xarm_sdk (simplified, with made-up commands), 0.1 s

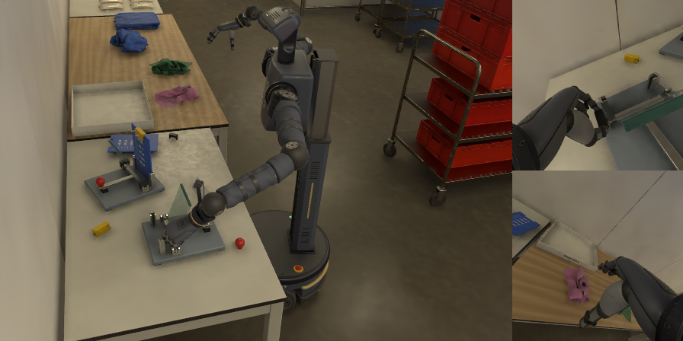R 321 -480 1123, 26 0 -97, 97 0 26, 96, tips 15 -12 123, 21 106 124, 4 106 125, -13 107 122, -28 104 102. L 435 685 886, 10 -29 -95, -94 -33 0, 18, tips 16 -25 124, 15 -71 125, 7 -45 63, -10 -43 56, -22 -42 51. Base. Camera 271 1880 1986, -6 -82 -56, -100 3 5
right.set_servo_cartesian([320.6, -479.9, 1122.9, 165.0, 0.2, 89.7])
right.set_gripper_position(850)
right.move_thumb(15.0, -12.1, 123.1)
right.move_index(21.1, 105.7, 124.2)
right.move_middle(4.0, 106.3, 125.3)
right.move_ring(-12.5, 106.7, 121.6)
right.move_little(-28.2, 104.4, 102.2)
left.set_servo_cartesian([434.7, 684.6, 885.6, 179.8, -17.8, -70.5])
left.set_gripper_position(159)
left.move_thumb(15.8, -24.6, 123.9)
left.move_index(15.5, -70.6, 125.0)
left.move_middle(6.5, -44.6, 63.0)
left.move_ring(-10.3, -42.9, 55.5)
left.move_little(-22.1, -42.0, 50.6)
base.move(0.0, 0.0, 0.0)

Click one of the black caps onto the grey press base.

right.set_servo_cartesian([320.5, -480.0, 1122.9, 165.0, 0.2, 89.7])
right.move_thumb(14.9, -12.0, 123.1)
right.move_ring(-12.6, 106.7, 121.6)
left.set_servo_cartesian([434.8, 684.4, 885.9, 179.8, -18.0, -70.6])
left.set_gripper_position(23)
left.move_thumb(19.5, -62.2, 107.9)
left.move_index(21.3, -32.7, 107.9)
left.move_middle(6.5, -44.6, 62.9)
left.move_ring(-10.4, -43.2, 55.2)
left.move_little(-21.7, -42.0, 50.6)
